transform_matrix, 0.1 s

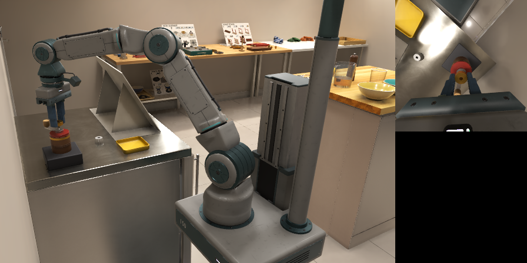R 425 -444 145, 1 -1 -100, 74 67 0, 28. Base. Camera 613 666 552, -51 -77 -38, -84 54 3
matrix: -0.671 0.742 0.005 0.425 0.742 0.671 -0.006 -0.444 -0.008 0.000 -1.000 0.145; gripper: 0.028
base: 0.000 0.000 0.000

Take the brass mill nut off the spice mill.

matrix: -0.539 0.842 0.004 0.412 0.842 0.539 -0.007 -0.442 -0.008 0.000 -1.000 0.165; gripper: 0.000
